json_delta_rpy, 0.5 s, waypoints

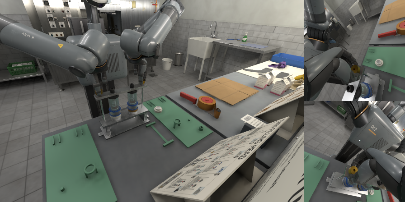R 355 -104 244, 1 1 -100, -97 22 -1, 23, tips 17 26 123, 25 66 124, 6 64 124, -13 40 65. L 355 106 244, 0 0 -100, 77 -64 0, 23, tips 16 -26 123, 25 -66 124, 6 -64 125, -13 -40 66. Base. Camera 891 -210 527, -68 49 -55, 56 83 4

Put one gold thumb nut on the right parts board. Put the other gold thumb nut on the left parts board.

{"right": {"position": {"x": -0.7, "y": 1.1, "z": 0.8}, "rotation": {"roll": -0.6, "pitch": 0.6, "yaw": 64.6}, "grip": 0.08, "thumb": {"thumb_x": 0.7, "thumb_y": 12.3, "thumb_z": -2.9}, "index": {"index_x": -1.0, "index_y": -7.0, "index_z": -2.0}, "middle": {"middle_x": 0.0, "middle_y": -7.0, "middle_z": -1.9}, "ring": {"ring_x": -0.1, "ring_y": 0.0, "ring_z": -5.6}}, "left": {"position": {"x": -0.3, "y": 0.7, "z": 0.1}, "rotation": {"roll": -0.2, "pitch": -0.4, "yaw": 64.1}, "grip": 0.07, "thumb": {"thumb_x": 1.1, "thumb_y": -12.7, "thumb_z": -2.7}, "index": {"index_x": -1.0, "index_y": 6.9, "index_z": -2.2}, "middle": {"middle_x": 0.0, "middle_y": 7.8, "middle_z": -3.0}, "ring": {"ring_x": -0.1, "ring_y": 0.0, "ring_z": -5.8}}}
